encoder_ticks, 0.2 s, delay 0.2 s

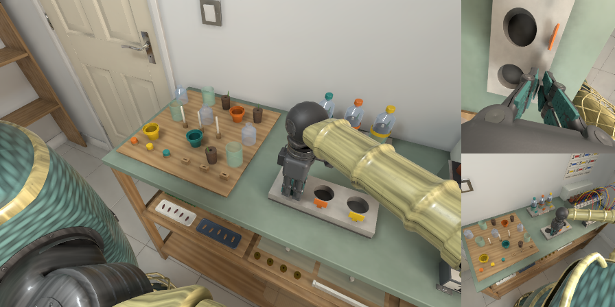R joints 121 67 60 131 98 82 -38, 547 -296 63, 0 0 -100, -99 -14 0, 12. Torso joints 560. Camera 120 -429 627, 56 45 -70, 59 -81 -5
3423,2812,2729,3537,3160,2976,1617,12,560

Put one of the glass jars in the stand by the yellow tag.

3445,2794,2763,3529,3206,3006,1627,12,560
